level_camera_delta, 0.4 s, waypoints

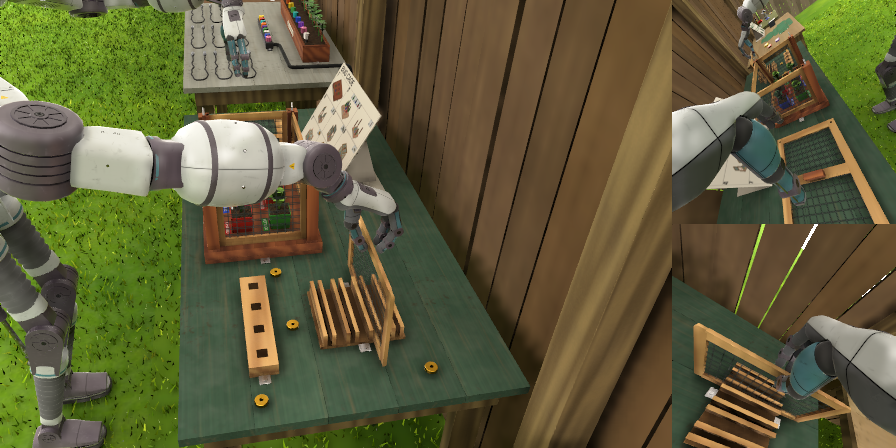R 99 732 969, 6 100 2, 98 -7 20, 14, tips 21 40 153, 34 75 155, 9 75 155. L -301 663 1808, 0 100 0, -36 0 93, 119, tips 22 14 152, 30 -130 154, 6 -130 154. Base. Camera 939, 2 58 82, 100 -3 0

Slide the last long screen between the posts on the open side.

R500500500500500500486t500507500i500491500m500490500 L500500500 B500500500
